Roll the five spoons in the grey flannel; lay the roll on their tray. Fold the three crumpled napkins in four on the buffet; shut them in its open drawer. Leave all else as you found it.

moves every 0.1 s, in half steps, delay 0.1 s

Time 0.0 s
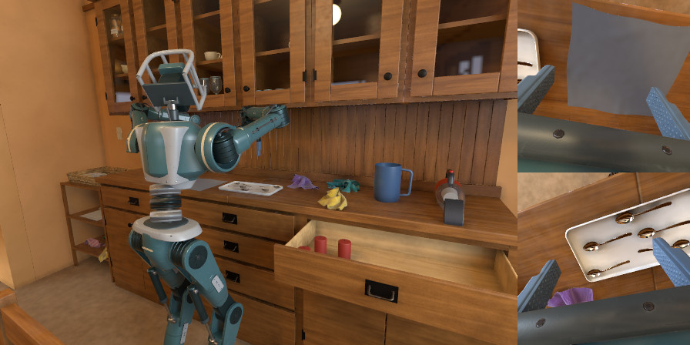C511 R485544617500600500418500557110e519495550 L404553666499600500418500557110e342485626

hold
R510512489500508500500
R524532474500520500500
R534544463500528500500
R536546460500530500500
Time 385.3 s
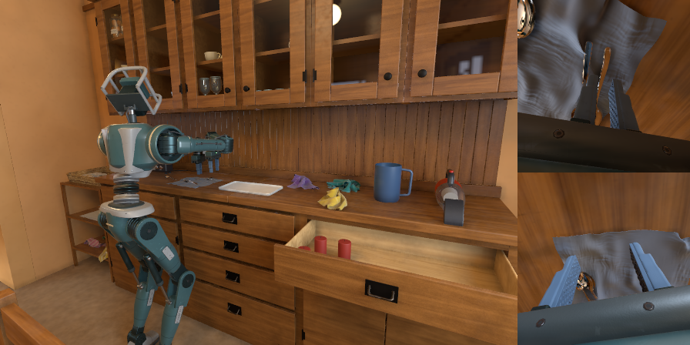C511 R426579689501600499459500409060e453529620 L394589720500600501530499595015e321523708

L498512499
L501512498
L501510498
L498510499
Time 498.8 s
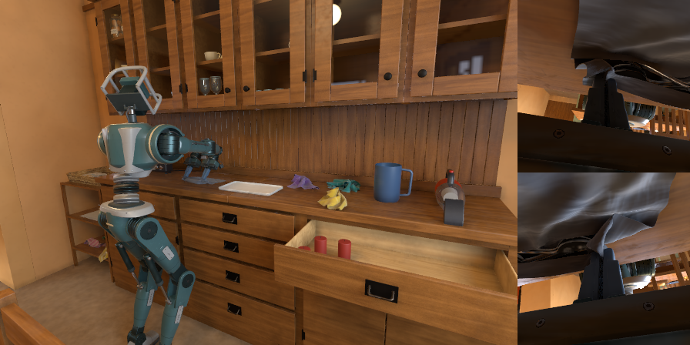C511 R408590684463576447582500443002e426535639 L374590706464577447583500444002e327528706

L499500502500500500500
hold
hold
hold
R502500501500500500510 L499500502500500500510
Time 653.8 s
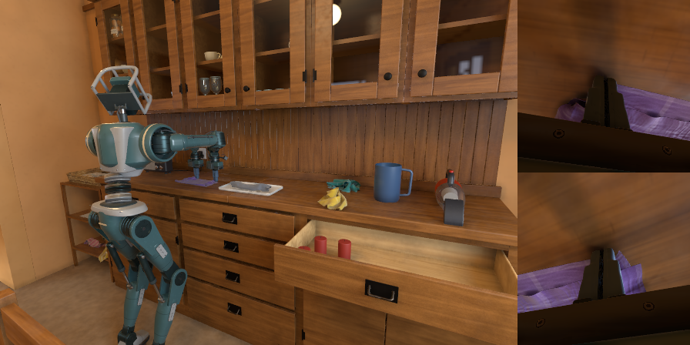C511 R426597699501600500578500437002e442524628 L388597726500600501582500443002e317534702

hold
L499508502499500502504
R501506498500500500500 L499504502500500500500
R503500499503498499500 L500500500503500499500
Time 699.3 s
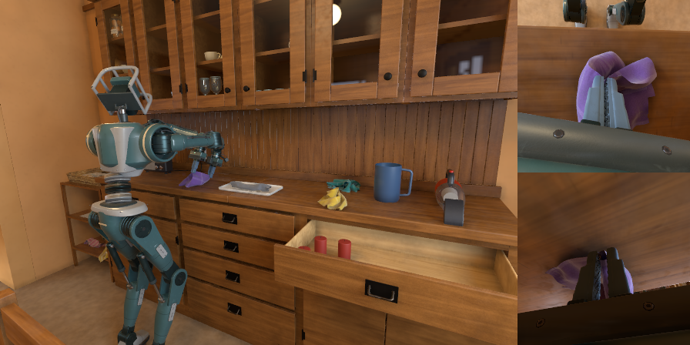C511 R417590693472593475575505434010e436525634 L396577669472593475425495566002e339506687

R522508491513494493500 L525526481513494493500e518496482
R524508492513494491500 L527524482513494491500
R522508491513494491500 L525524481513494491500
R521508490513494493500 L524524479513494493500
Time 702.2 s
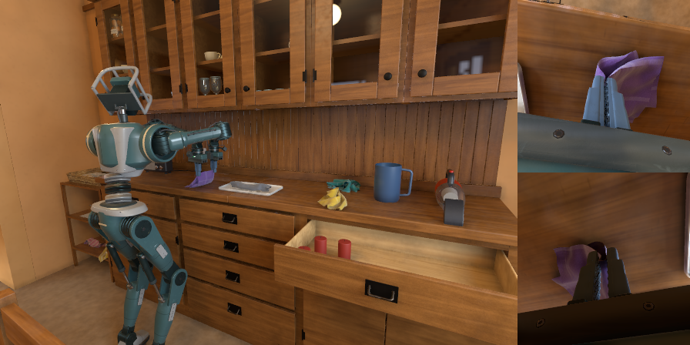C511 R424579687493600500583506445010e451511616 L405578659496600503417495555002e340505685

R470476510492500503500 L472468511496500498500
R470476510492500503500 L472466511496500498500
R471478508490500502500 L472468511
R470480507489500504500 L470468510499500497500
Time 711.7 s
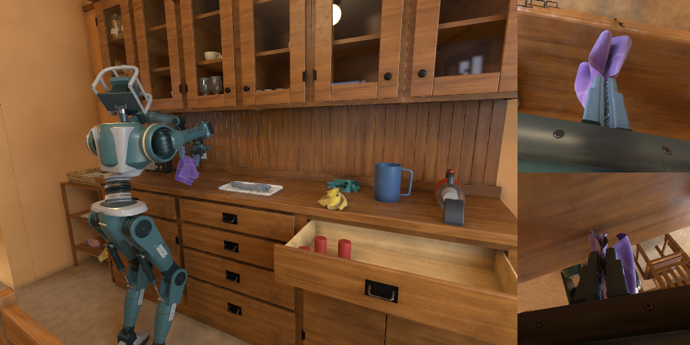C511 R397569687495589456586482453007e424511641 L383553665500600500417500555002e315490696

R500500500500500500497
hold
hold
hold
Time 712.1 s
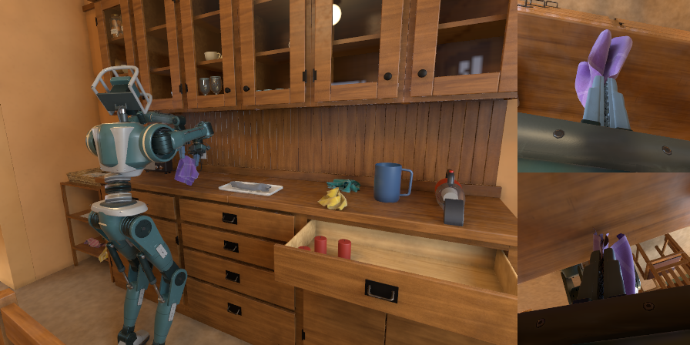C511 R397569687495589456586482453003e424511641 L383553665500600500417500555002e315490696

R500500500500500500497
hold
hold
R500500500500500500504
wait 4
R502500501504502502500
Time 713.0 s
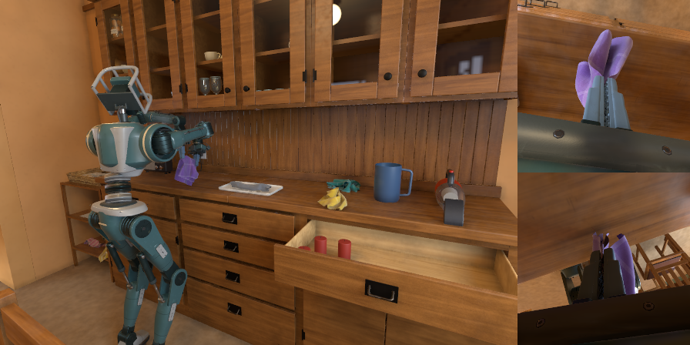C511 R397569687495589456586482453003e424511641 L383553665500600500417500555002e315490696

R502498501508504506500
R504496502512504508500
R503494504513504509500 L501502498
R502494505513506509500
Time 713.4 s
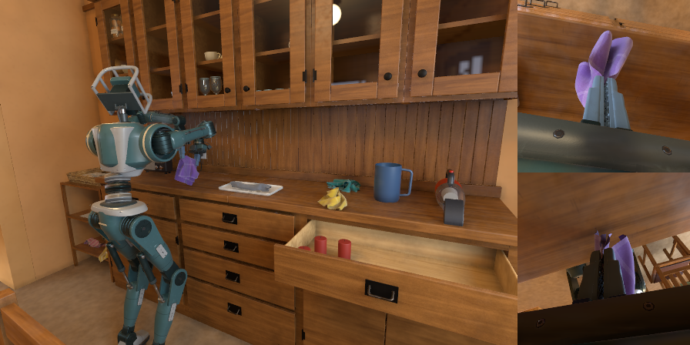C511 R398568688490592462586488450003e427510639 L383553665500600500417500555002e315490696

R503496504513506509500 L502502501
R503496504515506510500 L502502501501500498500
R503494504515506510500 L501504498
R503494504513506509500
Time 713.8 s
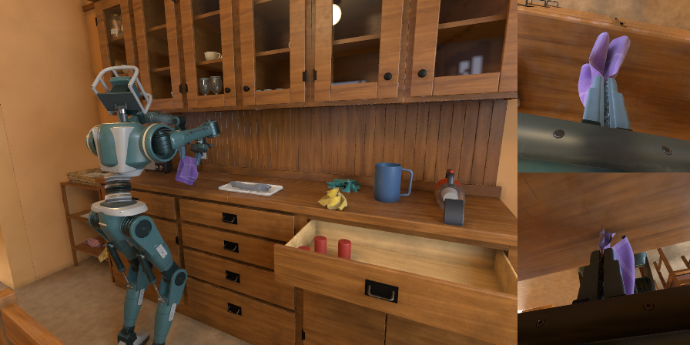C511 R398567689482594472584500446003e434510634 L383553665501600500417500555002e315490696

R504494504512506511500 L500502500
R504494506513504509500 L502502501
R504494504514504507500 L502504501
R505494503512502499500e513484484 L503506499
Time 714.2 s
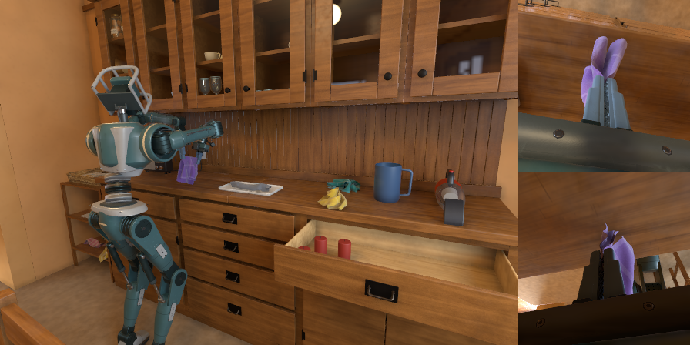C511 R399566690475595483582511443003e439510630 L384554665501600501417500555002e315490696

R509494504512500490500 L504508497
R509494504510498485500 L504508497
R510494503508500484500 L504510497
R510494503508500484500 L504510497
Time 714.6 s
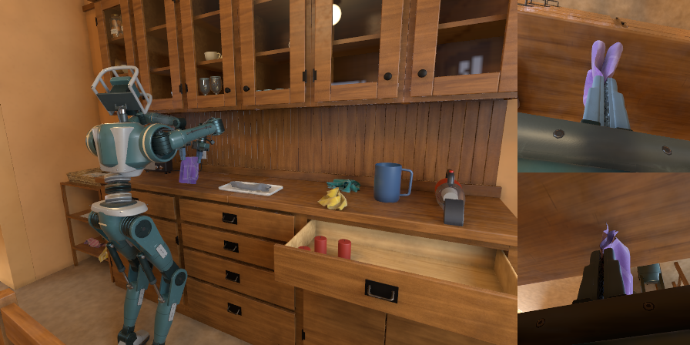C511 R401565691482598491582510444003e441506627 L384556664501600501417500555002e316491696

R510494503510498485500 L504510500
R510492503510498485500 L504510500
R510494503507500486500 L503510499
R508494502506500487500 L503508499
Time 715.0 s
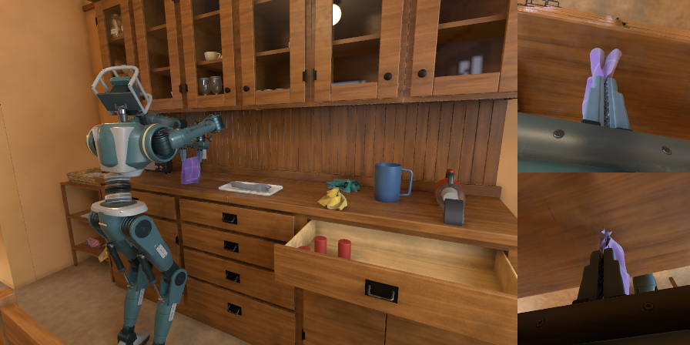C511 R403563691494600497583504445003e441502626 L385558664501600500417501555002e317492696

R504496502504500491500 L503506499
R502498501503500495500
hold
hold
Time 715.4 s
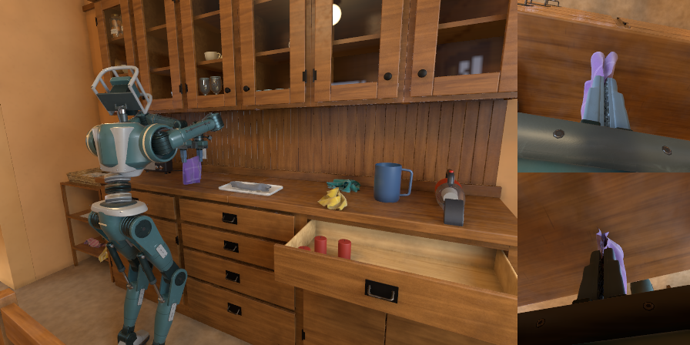C511 R404563691500600500584500445003e440500626 L386559664501600501417500555002e318493696

hold
hold
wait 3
R499502497496502503500 L498498499497502501500
R497506492493502505500 L497496496496502503500
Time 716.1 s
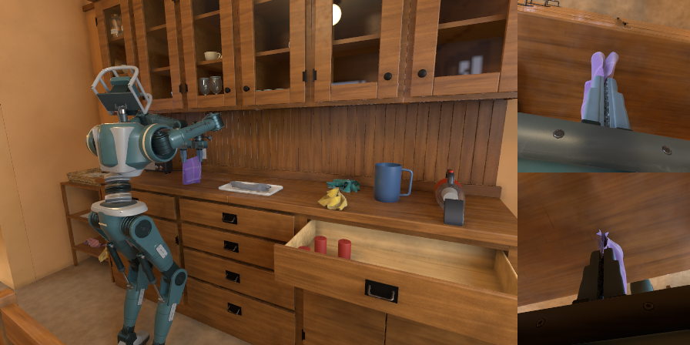C511 R404563691500600500584500445003e440500626 L385559664501600500417501556002e318493696

R495512488487504509500 L496494496494504504500
R493516483482506513500 L494492495493506505500
R491518482478506516500 L492492494490506506500
R491516482478504516500 L492492494489506508500
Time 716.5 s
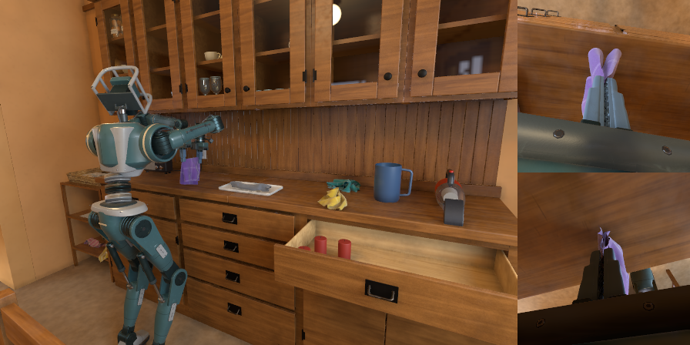C511 R402565688491599489582501442003e440503627 L384557663498600496419501558002e318493697

R489516481478504516500 L492490494491506509500
R489516481479506514500 L493490492492506507500
R490516479479506514500 L491492491492506507500
R488516479480506517500 L490492493492506507500
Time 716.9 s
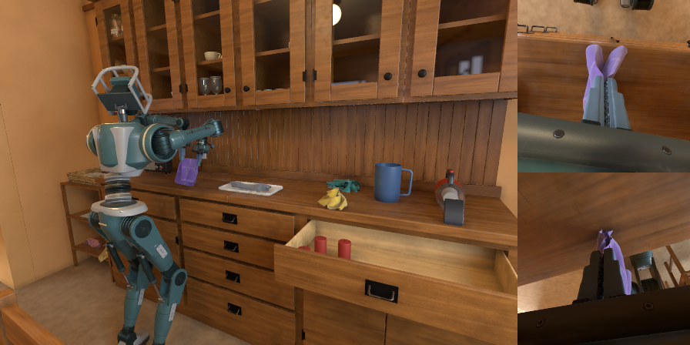C511 R400569684479594474579501439003e440508629 L383555661492599489421500562002e318495697

R485516477480506517500 L492492494492506507500
R483514476480506517500 L492492494492506507500
R480514477480506517500 L490494493492506507500
R481514475480506517500 L490494493492506507500
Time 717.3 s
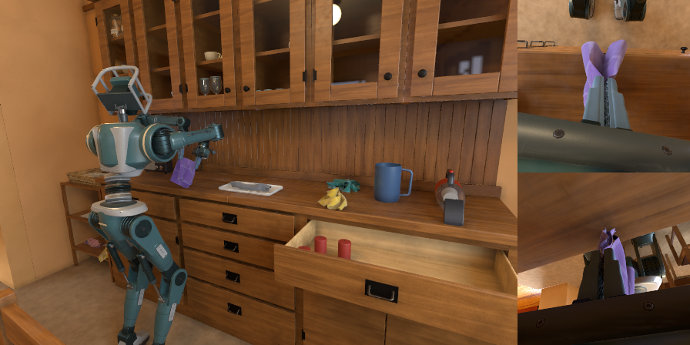C511 R397572679466586462576501435003e440514630 L381554660486598483424500565002e319496697

R481512475480506517500 L489492495492506507500e503500499
R483512476482506518500 L490492493492506507500e501496498
R480512477482506518500 L490494493492506507500
R479510476482506518500 L492494494491506509500
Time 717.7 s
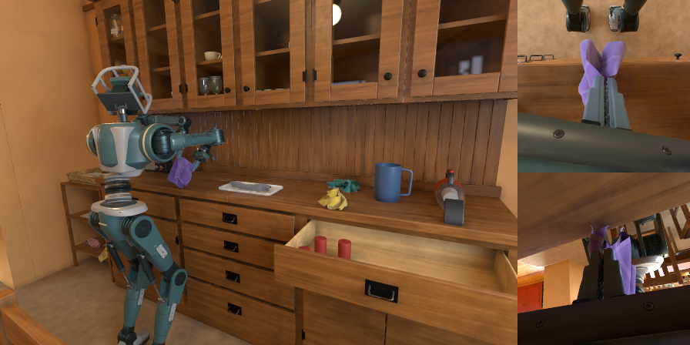C511 R393575674454575452573502432003e440520630 L378552658480595478427500569002e319496697

R474508476481506520500 L491496496491506509500
R474506476481506520500 L489496495494506508500
R475506474481506520500 L489496495494506508500
R475506474482506518500 L492496494492506507500
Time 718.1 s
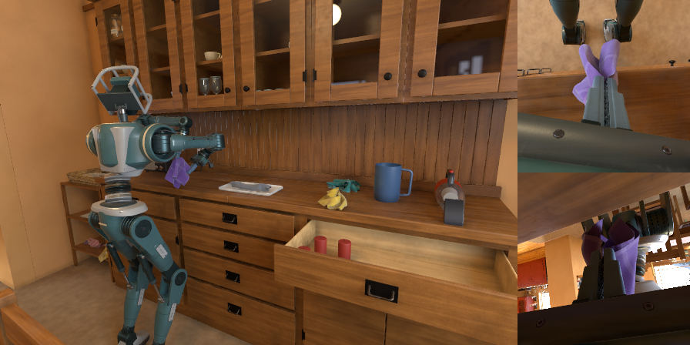C511 R387577669442560445570502428003e441527629 L376551657473593474430500572002e320498697

R474506476482506518500 L491496496492506507500
R477506479485506517500 L491496496494506508500
R482506482488504514500 L493496496495504506500
R488504487491502509500 L496498498496502504500
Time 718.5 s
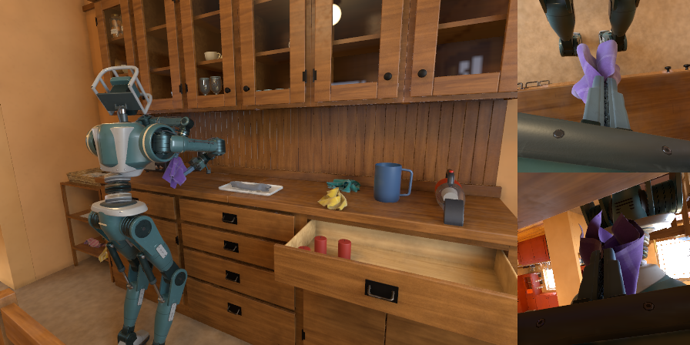C511 R382578664432545441566502425003e442533627 L374550656466589470433500575002e322499697

R494502495496502504500
R498500499
hold
hold
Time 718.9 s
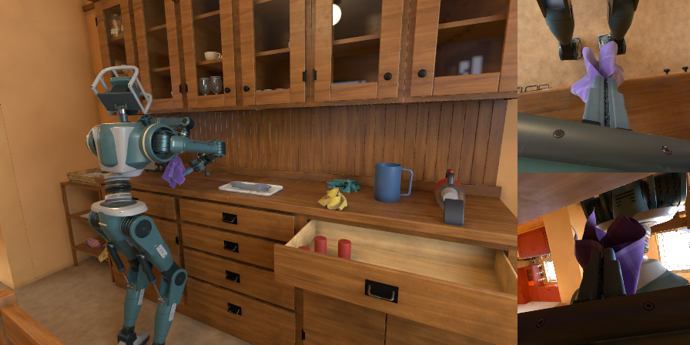C511 R381578662430541441565502424003e442535626 L374550656465588469434500575002e322500697

hold
hold
hold
hold
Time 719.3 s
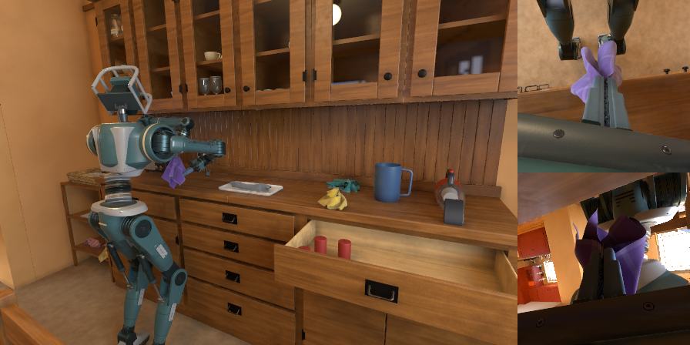C511 R381578662431541441565502424003e442535626 L374550656465588469434500575002e322500697

hold
hold
hold
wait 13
R500500500500500500510
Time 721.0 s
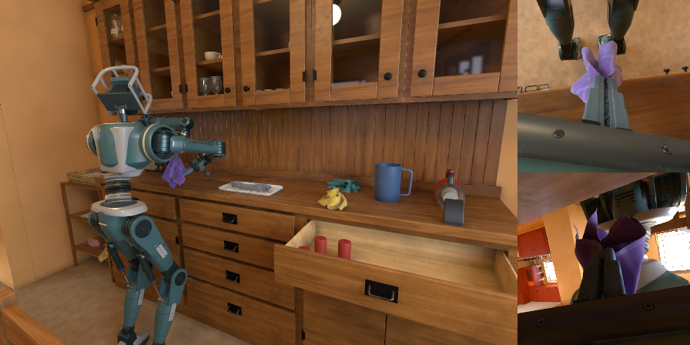C511 R381578662431541441566502424003e442535626 L374550656465588469434500575002e322500697

R500500500500500500506
hold
hold
hold
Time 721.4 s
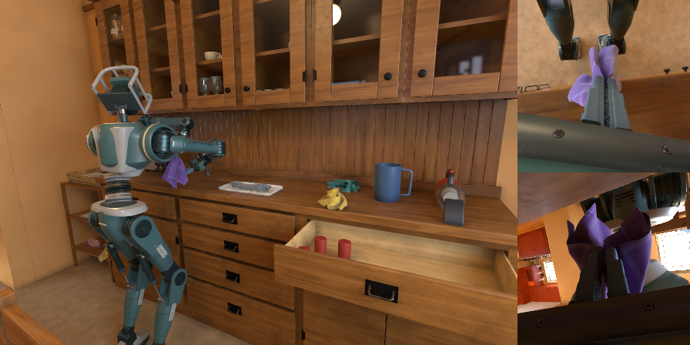C511 R381578662431541441566502424008e442535626 L374550656465588469434500575002e322500697

hold
hold
hold
hold
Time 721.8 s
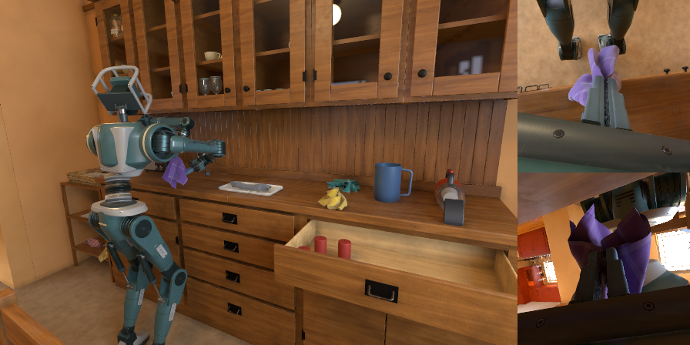C511 R381578662431541441566502424008e442535626 L374550656465588469434500575002e322500697

hold
hold
hold
hold
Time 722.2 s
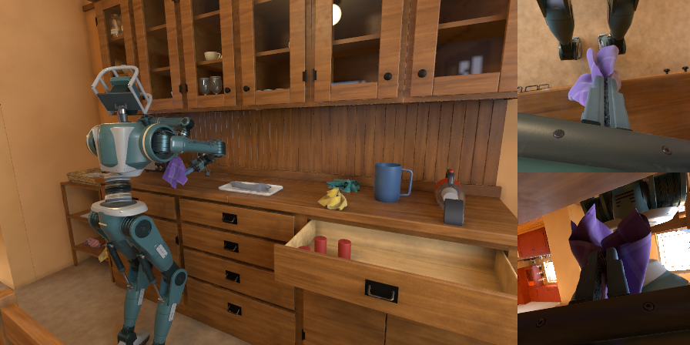C511 R381578662431541441566502424008e442535626 L374550656465588469434500575002e322500697

hold
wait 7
L500500500498500504500
L498498499494502508500
L498498499489502512500
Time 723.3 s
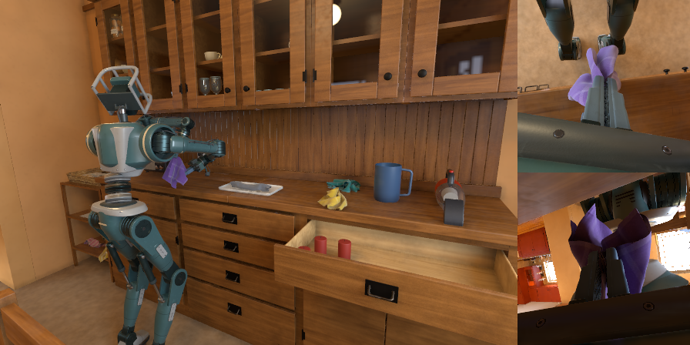C511 R381578662431541441566502424008e442535626 L374550656464588468434500575002e322500697

L500498500488500514500
L499498497487500516500
L499496497487500518500
L498496499485500517500
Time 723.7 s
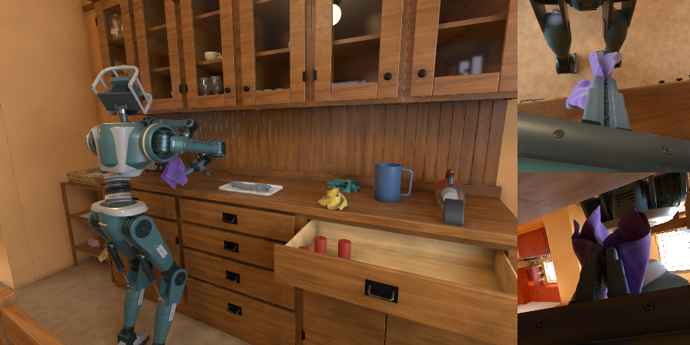C511 R381578662431541441566502424008e442535626 L374550656455581461434499575002e326503696

L498496499485500517500
L498496499487500518500
L500496500487500518500e519510489
L500496500485502517500e516494486
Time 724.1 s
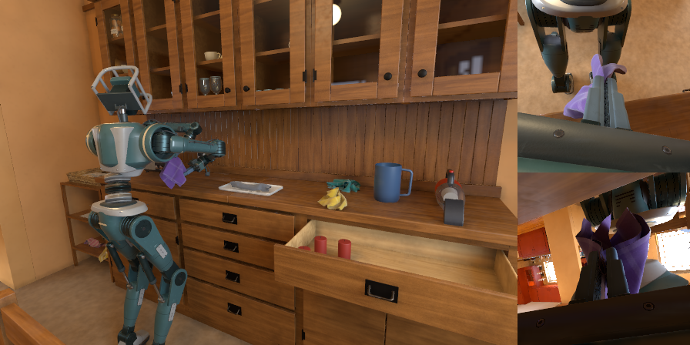C511 R381578662431541441566502424008e442535626 L373549656445569453434499575002e330508695

L498496499485502517500e522472478
L499496497487500518500e525454468
L501496498487500516500e531446457
L500498500491500509500e521460468
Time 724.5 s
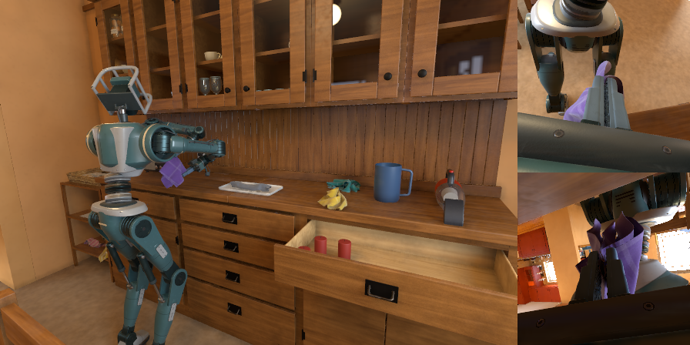C511 R381578662431541441566502424008e442535626 L373548655437556446435498576002e334503690

hold
hold
hold
hold
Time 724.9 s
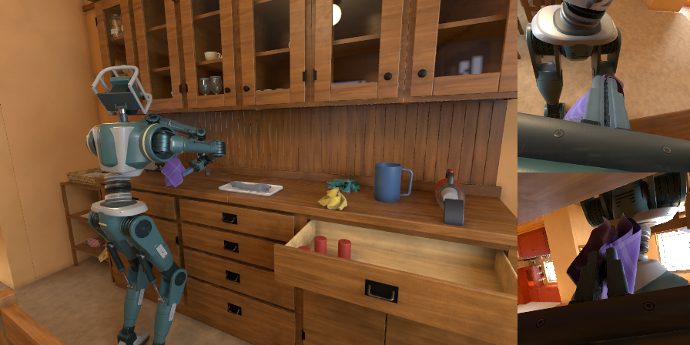C511 R381578662431541441566502424008e442535626 L373548655435551444435499576002e337498686

hold
hold
hold
hold
